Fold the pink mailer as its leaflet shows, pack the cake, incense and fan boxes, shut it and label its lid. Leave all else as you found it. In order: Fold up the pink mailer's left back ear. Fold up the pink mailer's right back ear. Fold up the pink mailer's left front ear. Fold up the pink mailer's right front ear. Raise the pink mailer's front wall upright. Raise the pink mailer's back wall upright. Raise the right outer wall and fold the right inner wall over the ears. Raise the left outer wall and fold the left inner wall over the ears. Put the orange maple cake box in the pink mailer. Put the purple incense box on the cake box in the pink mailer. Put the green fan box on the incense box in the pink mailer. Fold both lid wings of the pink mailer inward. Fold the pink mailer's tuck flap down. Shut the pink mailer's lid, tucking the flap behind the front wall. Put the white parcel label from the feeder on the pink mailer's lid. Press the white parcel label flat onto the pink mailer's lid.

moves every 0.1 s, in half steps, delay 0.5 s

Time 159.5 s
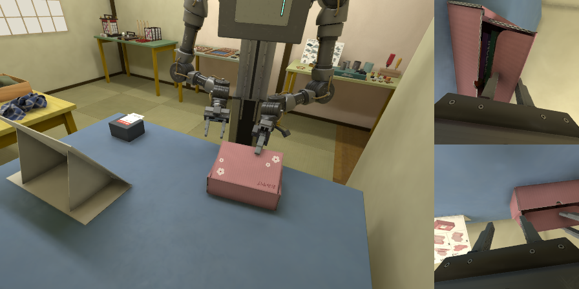C534 R502622446490558419599503490055e457581537 L542620411467548419487412454035e622583494

R485496536524494498500
R494494524518494496500e489490542
R488496524518494498500e522496592
R484500524514498500500e530498585
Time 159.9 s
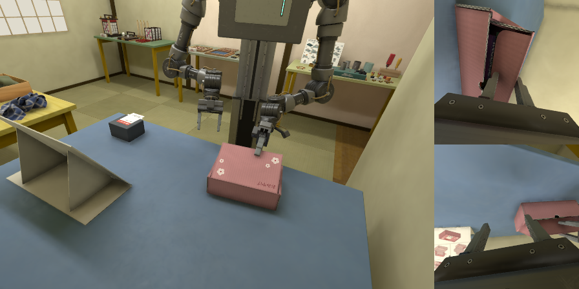C534 R496621458497578437600502498075e448577540 L542622412468549419486413452035e622583495

R486502516506500502500e517498544
hold
hold
hold
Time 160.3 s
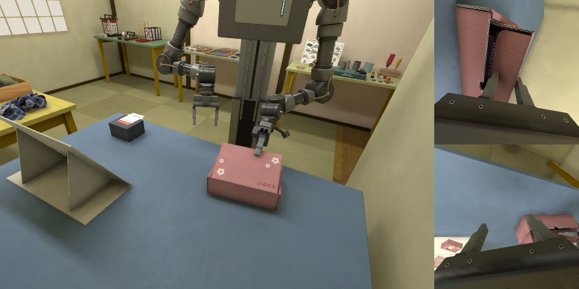C534 R493620466502588452600500503085e441574543 L542622412468550419486413452035e622583495

hold
hold
R502500502
hold
